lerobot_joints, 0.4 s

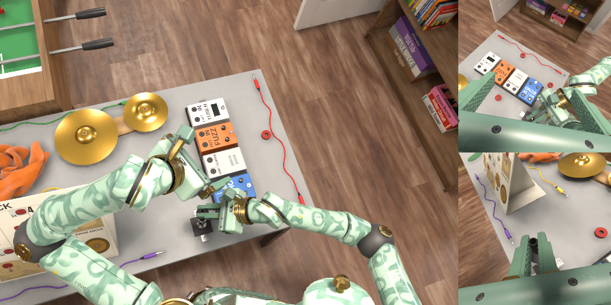R joints 66 0 -78 99 -135 58 -17, 342 241 196, -4 81 -58, 100 5 1, 11. L joints 94 72 -35 129 -108 107 -12, 387 246 480, 55 -45 -70, -65 -76 -3, 110. Torso joints 336. Base. Camera 117 215 1204, 38 -2 -93, 17 -98 8
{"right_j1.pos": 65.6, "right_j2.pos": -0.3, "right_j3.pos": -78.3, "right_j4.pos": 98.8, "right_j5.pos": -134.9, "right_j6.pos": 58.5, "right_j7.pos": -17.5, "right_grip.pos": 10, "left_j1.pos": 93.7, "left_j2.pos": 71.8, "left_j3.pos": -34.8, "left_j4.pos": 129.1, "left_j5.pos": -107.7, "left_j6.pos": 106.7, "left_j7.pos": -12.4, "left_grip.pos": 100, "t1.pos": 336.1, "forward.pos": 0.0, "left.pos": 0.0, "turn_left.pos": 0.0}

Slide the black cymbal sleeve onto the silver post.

{"right_j1.pos": 64.7, "right_j2.pos": -0.2, "right_j3.pos": -78.9, "right_j4.pos": 98.1, "right_j5.pos": -135.2, "right_j6.pos": 57.5, "right_j7.pos": -17.9, "right_grip.pos": 0, "left_j1.pos": 93.6, "left_j2.pos": 71.8, "left_j3.pos": -34.7, "left_j4.pos": 129.0, "left_j5.pos": -107.7, "left_j6.pos": 106.7, "left_j7.pos": -12.5, "left_grip.pos": 100, "t1.pos": 336.1, "forward.pos": 0.0, "left.pos": 0.0, "turn_left.pos": 0.0}
